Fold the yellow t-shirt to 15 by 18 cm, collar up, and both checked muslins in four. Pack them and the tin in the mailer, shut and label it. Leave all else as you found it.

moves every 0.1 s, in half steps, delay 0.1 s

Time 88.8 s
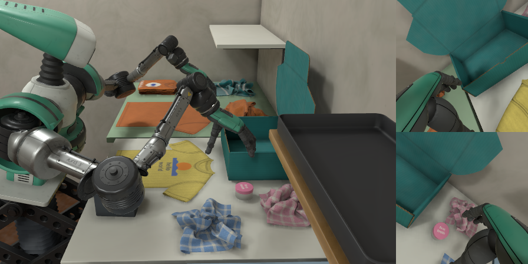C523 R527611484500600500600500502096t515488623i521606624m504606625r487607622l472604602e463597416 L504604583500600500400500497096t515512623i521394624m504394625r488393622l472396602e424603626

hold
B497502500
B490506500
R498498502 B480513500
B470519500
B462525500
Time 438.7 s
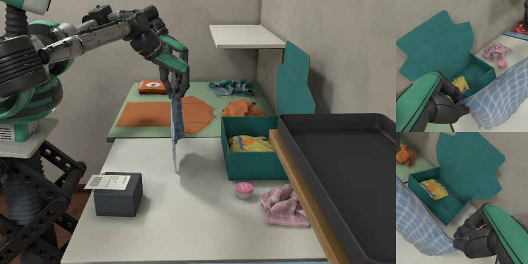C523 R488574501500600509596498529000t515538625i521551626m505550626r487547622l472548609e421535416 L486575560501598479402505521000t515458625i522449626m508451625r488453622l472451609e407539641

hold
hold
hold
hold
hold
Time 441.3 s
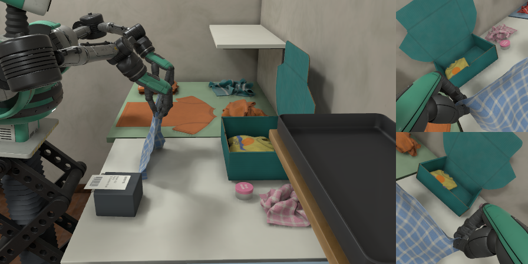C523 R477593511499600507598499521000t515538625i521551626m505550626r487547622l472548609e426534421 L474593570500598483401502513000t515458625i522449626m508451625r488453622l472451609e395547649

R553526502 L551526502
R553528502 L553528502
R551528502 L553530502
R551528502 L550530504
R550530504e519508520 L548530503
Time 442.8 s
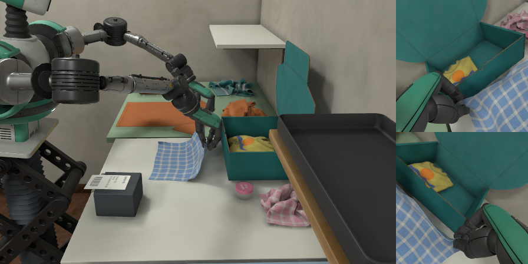C523 R513620513499600507598500521000t515538625i521551626m505550626r487547622l472548609e441547436 L510620572500599483401502513000t515458625i522449626m508451625r488453622l472451609e420550634

R506510499 L506512499
R502502500
hold
hold
hold
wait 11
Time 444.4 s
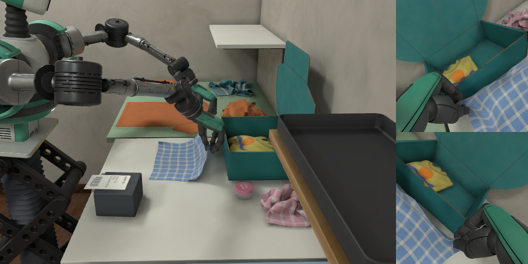C523 R514622513499600507598499521000t515538625i521551626m505550626r487547622l472548609e442549438 L512622572500599483401502513000t514458625i522449626m508451625r488453622l472451609e422551633

hold
hold
hold
hold
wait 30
R487502502500500498500 L487500502500500498500
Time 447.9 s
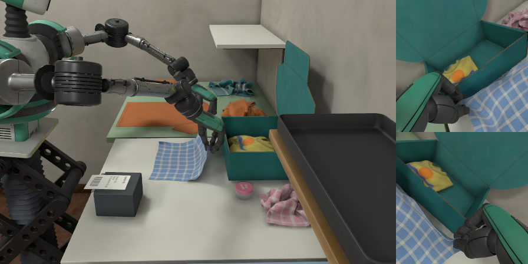C523 R514622513499600507598499521000t515538625i521551626m505550626r487547622l472548609e442549438 L512622572500599483401503513000t514458625i522449626m508451625r488453622l472451609e422551633

R475502503501502496500 L475502503499500496500
R463504503502502492500 L462504505499498494500
R455506503500500492500 L454508505500498492500
R449512502500500492500e490502480 L450510505502498492500
R449512502500500492500e491498484 L450510505500498492500
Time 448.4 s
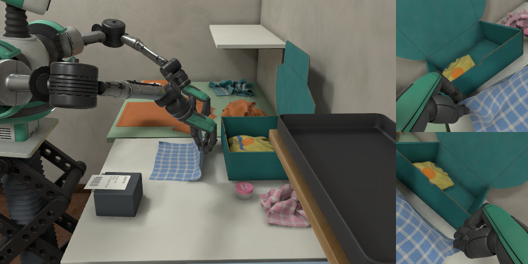C523 R509622513503600508598495520000t515538625i521551626m505550626r487547622l472548609e440549434 L506623573504598483401506513000t514458625i522449626m508451625r488453622l472451609e416553637

R451512501500500492500 L450510505500498492500
R453512503502500492500 L451510503500500492500
R451516501502502492500 L451514503500498492500
R451518501500502490500 L453518503500496492500
R453520501500504490500 L455520503500494492500
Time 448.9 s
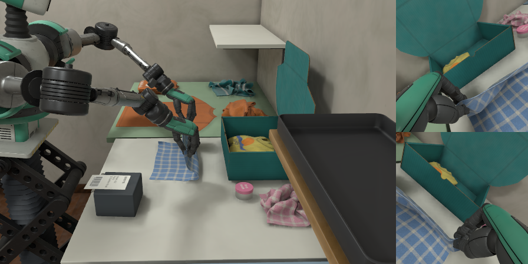C523 R496625514511599508597488520000t515538625i521551626m505550626r487547622l472548609e437551430 L494625574512598483402514511000t514458625i522449626m508451625r488453622l472451609e406557644

R455522502502506490500 L457520502500494490500
R457526502502508490500e500520500 L459524502500494490500e478514510
R457528500500506490500 L461528503500492492500
R459528500500506490500 L463528503500492492500
R459530500502506490500 L463530501500492490500
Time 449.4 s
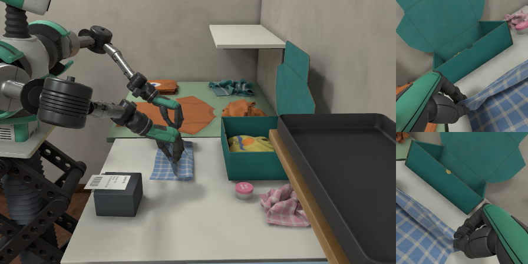C523 R483632514522597508596477515000t515538625i521551626m505550626r487547622l472548609e437557428 L482632575522596484403523505000t514458625i522449626m508451625r488453622l472451609e399561648

R461532501502506490500 L463532501502494490500
R464534499500506492500 L465532499506494491500
R468534498498504491500e507526516 L470532498508496491500
R472530499500504492500 L474530497505496493500
R478524500499502494500 L480524498503496494500
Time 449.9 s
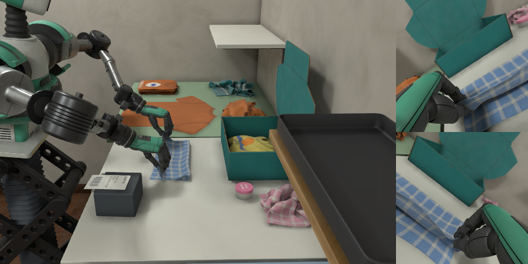C523 R474640514530595507595469510000t515538625i521551626m505550626r487547622l472548609e438565431 L473640575531594489405531501000t514458625i522449626m508451625r488453622l472451609e396566648

R486518499499502496500 L486516499503498496500
R492510500 L492510500
hold
R500500500
hold
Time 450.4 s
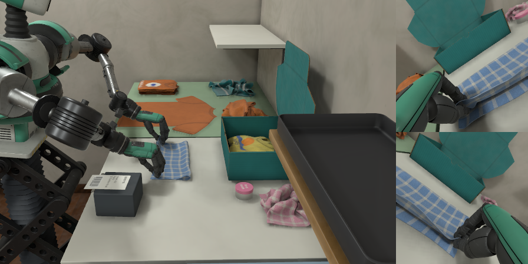C523 R471644514534594506594466509000t515538625i521551626m505550626r487547622l472548609e438569433 L470644575534594491406534500000t514458625i522449626m508451625r488453622l472451609e397569648

hold
hold
R500500498
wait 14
Rt505541477l500501500 L498498500t506461477l500499500
R498498500t503530486i498485494m499495496r500506501l499506501 Lt504473486i498514493m497504496r499494501l499495501
R496498499t501505496i500504499m499510499r499514501l498516501 L496498501t502498496i499495499m497491499r499487501l499485502
R494496499t500488499i501516501m499514500r500522500l500522500 L494496501t500517500i499484501m498483501r499478500l500479501
R494496499t501483500i503518500m500519500r500518500l501516499 L494496501t501521500i498480499m499484500r500483499
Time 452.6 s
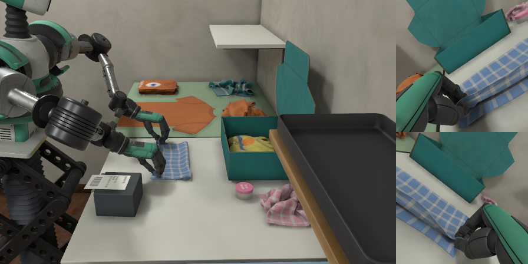C523 R470644514534594506594466509000t514538625i519553626m504552625r487553622l471554610e438569432 L469644575534594491406534500000t514457624i523448626m505449624r487448622l471446610e396569648

R494496501t500481501i501518499m500514500r501511499 L494496499t501522501i498482499m499483501r501490499l501491499
R494496501t500492501i500508499m500507500l501504499 L494496499t500509500i500492499m499492500r501495500l501495499
Ri500502499 Lt500502500i500499500
R498498500t500501500i500499500 L498498500
R498498500 L498498500
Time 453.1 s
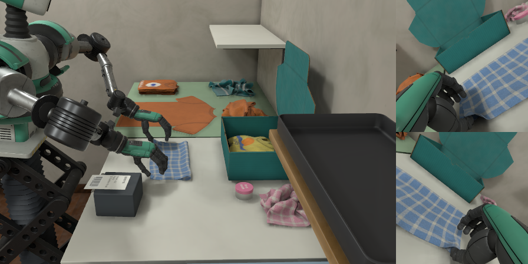C523 R469643514534594506594466509034t515522625i521571625m504571625r488571622l472572609e438569432 L468643575534594491406534500034t515478624i521429625m504429625r487429622l472427609e395568648

L498498500t500499500
hold
hold
R488490500 L490488500
R480476498500498500500 L482476499502500500500
R486464497497490506500e495468485 L486464499506508503500
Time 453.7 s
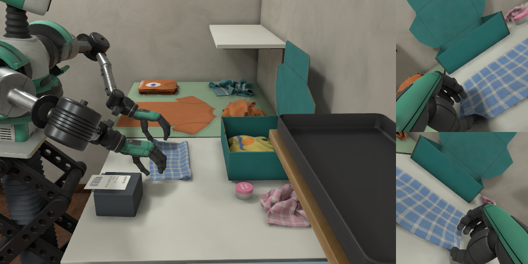C523 R467642514534594506594466509033t515523624i521571625m504571625r488571622l472573609e438569432 L467641575534594491406534500032t515477624i521430625m504429625r487429622l472427609e394568649

R498458498492482511500e492450478 L498458500510518510500
R510456500489476512500e487444473 L510456500514526513500
R516456499489474514500e483444472 L516456499513528515500
R520460500489472514500e483446474 L520460500513528515500
R520462500489472514500e483450481 L523462498513528515500
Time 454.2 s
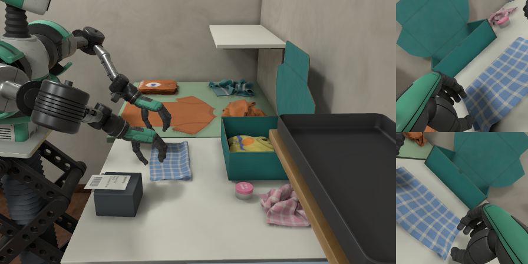C523 R468631514523597504593476528033t515523624i521571625m504571625r488571622l472573609e435558426 L467631575523597496405524520032t515477624i521430625m504429625r487429622l472427609e390562651

R518464499491474515500e484454487 L523466498513528515500
R516466501491472515500e484458487 L523468498512528512500
R512470500494470511500e484462489 L523472498508530512500
R510472502496468509500 L523472498504532511500
R508476502498468510500 L523474496502534509500
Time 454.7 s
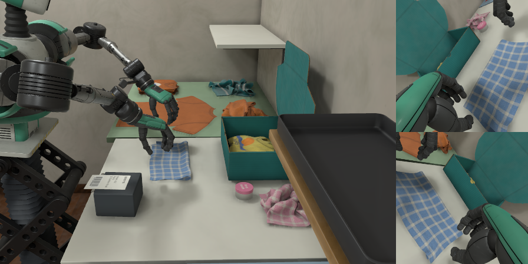C523 R472623514513599501586489551033t515523624i521571625m504571625r488571622l472573609e431546422 L472623575512599501411511543032t515477624i521430625m504429625r487429622l472427609e393557650

R507474503498468508500 L525474495500534508500
R505476505498468508500 L526478493500532508500e529480489
R507478507498468508500 L526478493500532508500e531478488
R505482507497468507500e501488506 L524480492502530509500
R503484507497472507500 L522486492503528507500
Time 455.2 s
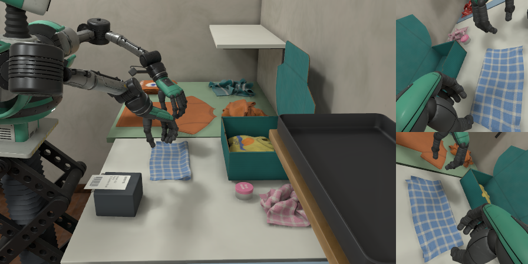C523 R474617515504600501566496575033t515523624i521571625m504571625r488571622l472573609e428538422 L479617573504600499428503570032t515477624i521430625m504429625r488429622l472427609e400552647

R501488506499478506500 L518490491501522504500
R501492504499484504500 L512494492499516504500
R500496502
L502498500
L500498502500500500500
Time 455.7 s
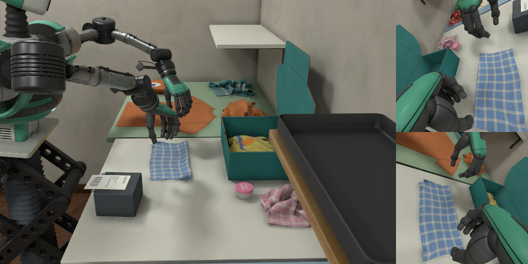C523 R474615516500600500554500584033t515523624i521571625m504571625r488571622l472573609e429537423 L483615571500600500439500579032t515477624i521430625m504429625r488429622l472427609e406551644

hold
R500500502500498500500t500498500i500502500m500502500r500502500l500502500 L500500498500502500500t500502500i500498500m500498500r500498500l500498500
R496506511500492500500 L511506488500508500500
R493514525500484498500 L523514476500514500500
R491526537500476498500 L532526463500524498500
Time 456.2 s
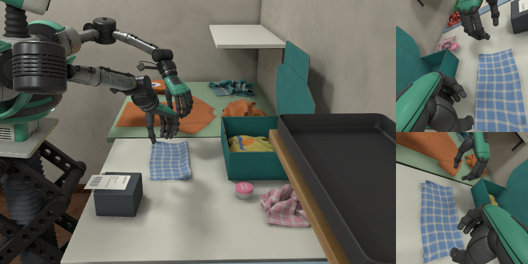C523 R474615517500600500552500585035t515522624i521572625m504572625r488572622l472574609e430538423 L484615571500600500441500581035t515478624i521428625m504428625r487428622l472426609e408551643

R489536547501470496500 L537536454500530498500
R488544553499468496500e536518546 L534544450500534498500e538516473
R487546555499466496500e537522550 L526548448500534498500e556526452
R487550555501466496500e535532550 L518552447500534498500e553532449
R489552555501468496500 L511552445500532498500
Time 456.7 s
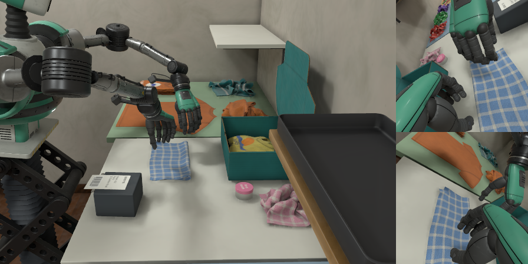C523 R471626531504600500525499597036t515521624i521572625m504573625r488573622l472574609e438542433 L492626558501600500467500595036t515479624i521428625m504427625r487427622l472425609e422556633

R492558551500472498500 L504558450500528498500
R493554546500476498500 L503554454500524498500
R495544536500482498500 L501544464500518500500
R497532524500486500500 L501530476500512500500
R498516512 L500516488498506500500
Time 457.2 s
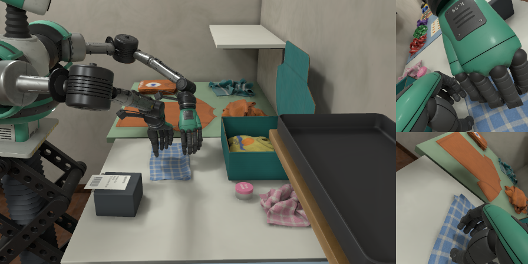C523 R469639542505600500503500600036t515521624i521573625m504573625r488573622l472574609e445554445 L494639546501600500489500599036t515479624i521428625m504427625r487427622l472425609e432565621

hold
hold
R500498500
hold
hold
hold
R500498500
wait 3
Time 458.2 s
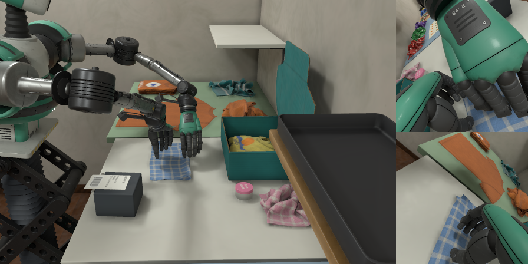C523 R469640543505600500502499600036t515521624i521573625m504573625r488573622l472574609e446556447 L494641545501600500490500600036t515479624i521428625m504427625r487427622l472425609e432567619

R500508500 L498508500
R500516500 L498516500
R500522500e502506509 L500522500
R500520500 L502520500
R500520502 L500520500
R498518500 L498518500
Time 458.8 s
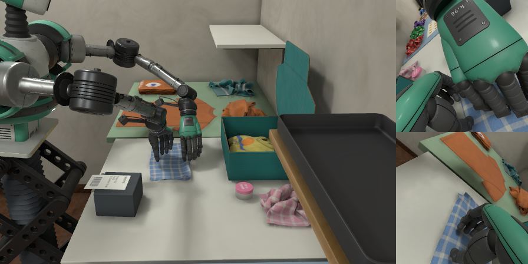C523 R469644543505600500502500600036t515521624i521573625m504573625r488573622l472574609e446557448 L494645545501600500491500600036t515479624i521428625m504427625r487427622l472425609e432569618

R500512500 L498510500
R500504500
L500504500
hold
Lt499500501
Li500500501
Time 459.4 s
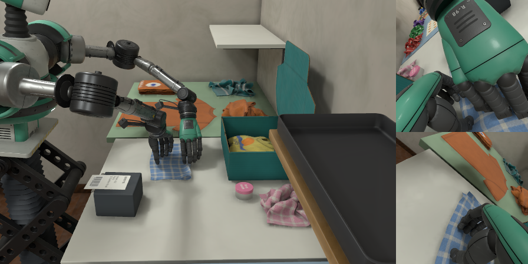C523 R469647543505600500502499600036t515521624i521572625m504573625r488573622l472574609e446559449 L494647545501600500490500600036t515478624i521428625m504427625r487427622l472425609e432570618

Rt500503500i500498500m500497500r500498500l500497500 Lt499499500i500501500m500502500r500503500l500502500
R500504500t500506500i500496500m500495500r500495500l500494500 Lt499495500i500504500m500505500r500506500l500505500
Rm500495500 L498506500i500506500
R500506498t500505500i500496500m500495500r500495500l500495500 Lt500495500i500505500m500505500r500506500l500505500
Rt500505500i500496500m500495500r500495500l500495500 Lt500495500i500505500m500505500r500506500l500505500
R500506498500500500500t500505500i500496500m500495500r500495500l500495500 Lt500495500i500506500m500505500r500506499l500505500
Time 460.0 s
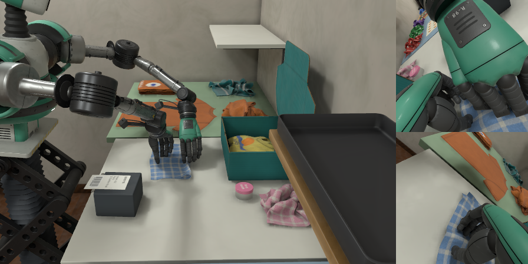C523 R469647543505600501502499600027t515526624i521569625m504567625r488568622l472568609e446559449 L493647545501600500490500600028t515475625i521433626m504432625r487433622l472430609e432570618

R500506500t500505500i500496500m500495500r500495500l500495500 Lt500495500m500505500r500506499l500505500
Rt501505500i500496500m500495500r500495500l500495500 Lt500494500i500506500m500505500r500506500l500505500
Rt501505500i500496500m500495500r500495500l500495500 Lt500494500i500506500m500505500l500505500
Rt501505500i500495500m500494500r500495500l501495500 Lt500493500i500506500m500505500r500505500l500505500
Rt500505500i500495500m500494500r500495500l501495500 Lt500493499i500506499m500505500r500506500l500505500
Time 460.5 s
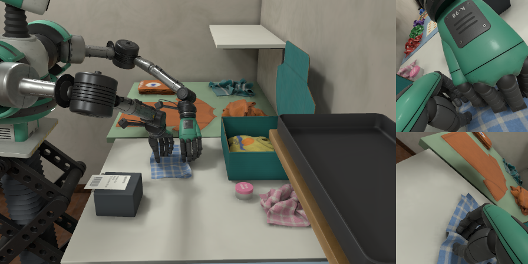C523 R469647544505600501502499600015t515532625i521564625m504560626r488560622l472561609e446559449 L493647545501600500490500600016t515470625i521440626m504440625r487442622l472438609e432570618

Rt500506500i500495500m500494500r500495500l500495500 L500508502t500492499i500507499m500505500r500506500l500506500
Rt500506500i500495500m500494500r500495500l500496500 Lt500492499i500506500m500505500r500505500l500506500
Rt501507499i500495500m500494499r500495500l500495500 Lm500505500r500506500l501506500
Rt501506499i500495500m500493499r500495500l500495500 Lt500499500i500506499m500506500l501506500
Rt501503499i500494500r500494500l500495500 Lt500499499i500506498m500506499
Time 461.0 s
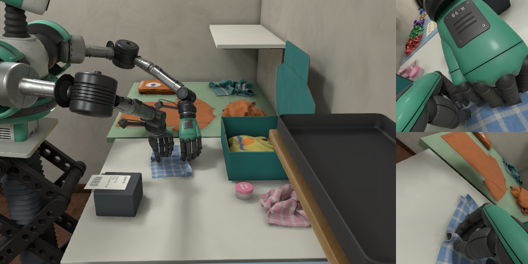C523 R469647544506600501502499600003t514536625i521557626m504552626r487552622l472553609e446559449 L493647545502600500490500600003t515465625i521447626m504446626r487451622l472447609e432570618

Ri500493499m501498499 Lt500496499i500504499
Ri500492499 Lt501481494i499509497m501504497
Rt501511497i500494498m501496498 Lt503467487i498516493m501507495
Rt503526491i499488495m500491497 Lt505457478i497522489m501511494
Rt505538482i498482491m501488494 Lm501512494
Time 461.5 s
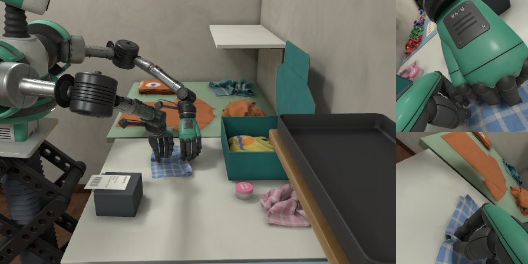C523 R469647544506600501501499600001t514534625i521551626m504551626r487548623l472549609e446559449 L493647545501600500490501600000t515464625i521449626m504448626r487453622l473451609e432570618

Rt507544476i497480489m501486492
R498500498t507544477i498480489m501485492 L502502502i497523489
R498490498 L502490502e502486502
R498474500 L502474502
R500456500i498478489 L502456502t505459478
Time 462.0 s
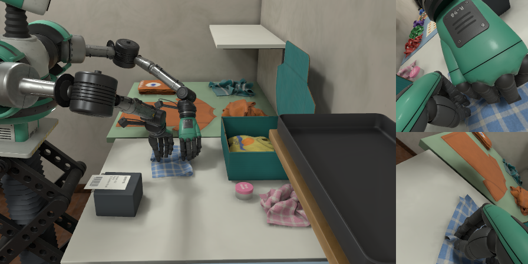C523 R469645543505600500501499600000t513537625i521551626m504552627r487548623l472549609e446558448 L493645545501600500491500600000t515463625i521449626m503448626r487453622l473451609e432569618

R498446500 L500446502
R498446500e496468491 L500444500i497524488
R498446500 L502446500t505458477m502513493
R500448500 L504448501502498498500
R500448500 L502446500500496498500
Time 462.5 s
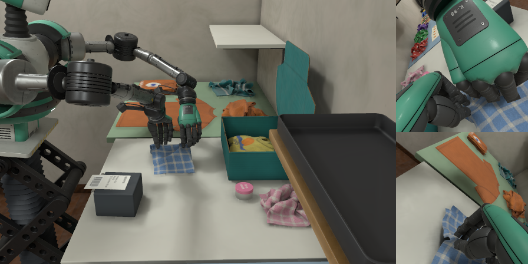C523 R469632543505600501502499600000t513537625i521552626m504552627r487548623l472549609e445552445 L494632545501600500490500600000t515463625i522449626m502448626r487453622l473451609e432563621

R498446500 L502446500500496498500e496468509
R500446500 L502446500500496500500
R500446500e494472497 L504446501500494500500
R502446500 L504446501498492500500
R504448501 L506446501496492497500
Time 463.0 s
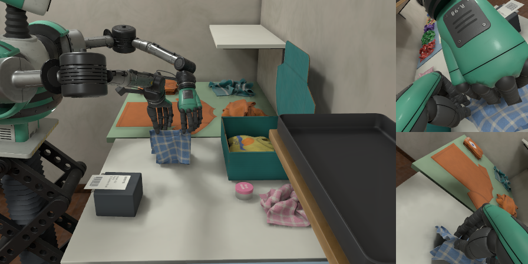C523 R470618543505600501502499600000t513537625i521552626m504552627r487548623l472549609e443546443 L494618545502600500486500599000t515462625i522449626m501449626r487453622l473451609e431556623

R509452498502500500500 L510452502490488498500
R515454495502502498500 L516452501482482497500
R520458492504502499500 L522460502478480498500
R522462490504502499500 L524464501478482498500
R522472490 L525472499482484499500
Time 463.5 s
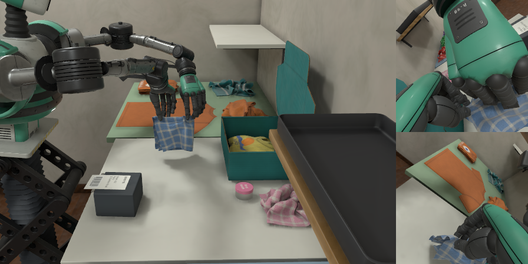C523 R473606542506600503503497600000t513537625i521552626m504552627r487548623l472549609e442542440 L498606545505599488473513595000t515462625i522449626m501449626r487453622l473451609e427554627

R518478491 L521478498486488497500
R511488494e498492500 L514488501492492498500
R504494499
R500498502502500498500
hold
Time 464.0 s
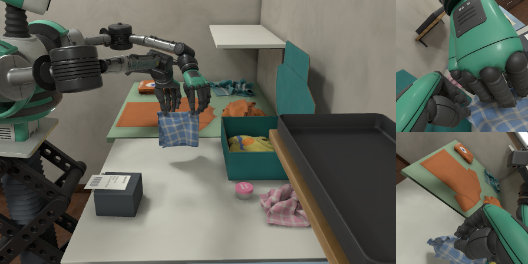C523 R477602541506600504503496600000t513537625i521552626m504552627r487549623l472549609e441542439 L501602544507598480466522591000t516462625i522449626m501449626r487453622l473451609e426555628

R498502498500500500500 L500500500
hold
hold
hold
hold
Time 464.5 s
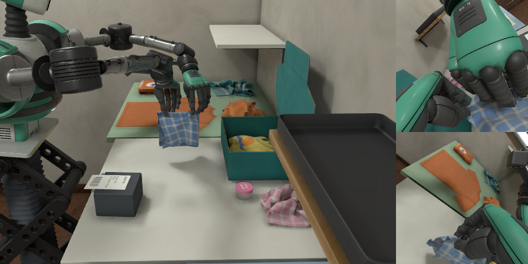C523 R477602541507600504503495600000t513537625i521552626m504552627r487549623l472549609e441542439 L501602544508598480466522591000t516462625i522449626m501449626r487453622l473451609e426555628

hold
hold
hold
hold
hold
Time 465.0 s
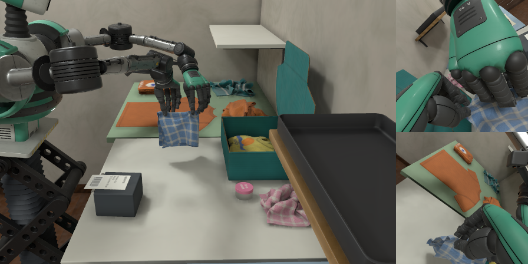C523 R477602541507600504503495600000t513537625i521552626m504552627r487549623l472549609e441542439 L501602544508598480466522591000t516462625i522449626m501449626r487453622l473451609e426555628

hold
L500500500500500500500
hold
hold
hold
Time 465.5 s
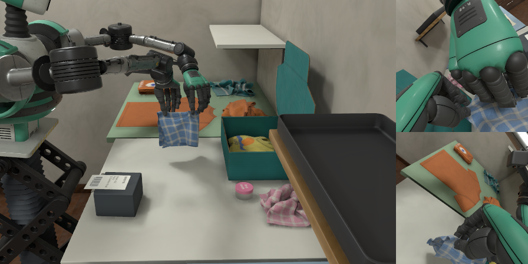C523 R477602541507600504503495600000t513537625i521552626m504552627r487549623l472549609e441542439 L501602544507598480465522591000t516462625i522449626m501449626r487453622l473451609e426555628

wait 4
R498500502
R498498502
Re500504498 L500498500e502498502
Re503510496 Le501504504
Re503516494 Le503514505
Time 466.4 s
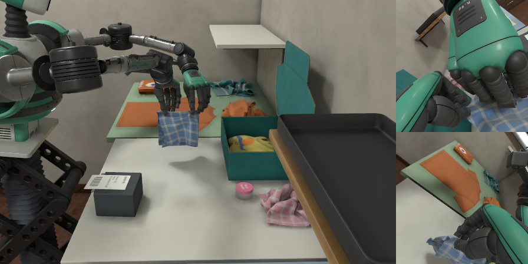C523 R477601541507600504503495600000t513537625i521552626m504552627r487549623l472549609e441542439 L501602544507598480465522591000t516462625i522449626m501449626r487453622l473451609e426554628

R500494500e503514494 Le503516507
Re505522495 Le505522507
Re505526495 L500498502e505526507
Re505524495 Le505526507
Re505526495 Le505528507
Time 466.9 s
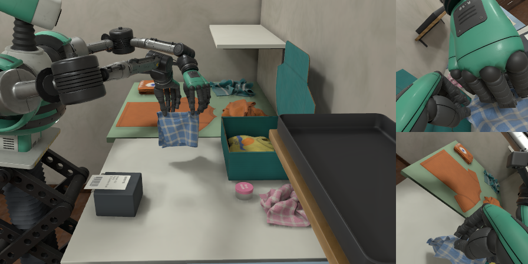C523 R477602541507600504503495600000t513537625i521552626m504552627r487549623l472549609e442547438 L501602544507598479465522591000t516463625i522449626m501449626r487453622l473451609e427560630

Re507528495 Le507528507
R498498500e507530495 L500496500e507528507
Re509534496 Le509534506
R498498500e509530498 Le509532506
Re507526497 L500496500e507528505
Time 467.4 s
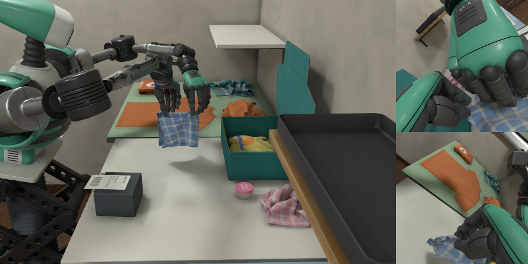C523 R477602541507600504503495600000t513537625i521552626m504552627r487549623l472549609e444556437 L501602544507598479465522591000t516462625i522449626m501449626r487453622l473451609e429568632

R496500499e508524500 L498500500e507526503
Re506518499 Le506518503
R498500500e504512501 L500498502e504512501
Re504512501 L500504502e504512501
hold
